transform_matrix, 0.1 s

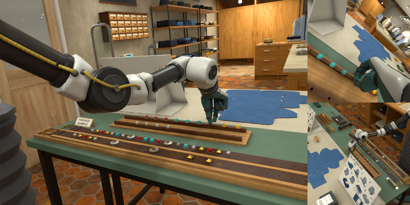R 653 -385 45, 3 0 -100, 100 1 3, 8, tips 15 34 125, 24 58 126, 6 56 126, -10 40 62, -21 39 56. Base. Camera -107 -647 343, 81 53 -27, 52 -85 -10
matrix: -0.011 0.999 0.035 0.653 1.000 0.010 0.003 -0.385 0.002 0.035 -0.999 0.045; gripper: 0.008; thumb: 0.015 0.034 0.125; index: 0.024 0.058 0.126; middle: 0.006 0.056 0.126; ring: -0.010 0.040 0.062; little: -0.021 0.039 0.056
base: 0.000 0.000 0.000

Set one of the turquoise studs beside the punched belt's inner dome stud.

matrix: -0.010 0.999 0.034 0.639 1.000 0.010 0.003 -0.379 0.002 0.034 -0.999 0.057; gripper: 0.000; thumb: 0.016 0.040 0.123; index: 0.024 0.056 0.125; middle: 0.006 0.052 0.124; ring: -0.010 0.040 0.060; little: -0.020 0.040 0.056
